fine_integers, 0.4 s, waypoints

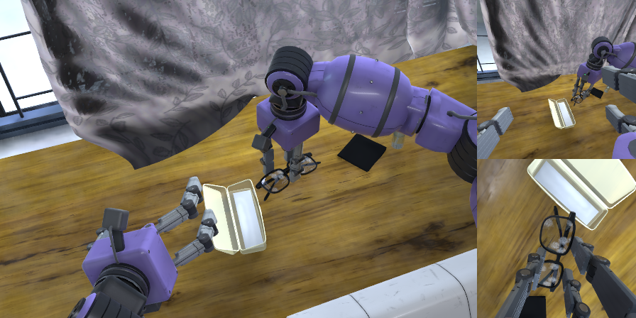R 668 -6 91, 1 2 -100, 92 40 2, 33. L 450 250 351, 85 -36 -38, -24 -91 33, 128. Camera -138 239 1154, 62 -12 -78, -26 -96 -6
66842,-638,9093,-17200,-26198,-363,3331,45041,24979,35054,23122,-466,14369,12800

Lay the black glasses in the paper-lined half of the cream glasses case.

65134,3548,9171,-11147,-29187,-850,3068,45025,24974,35102,23117,-469,14372,12800
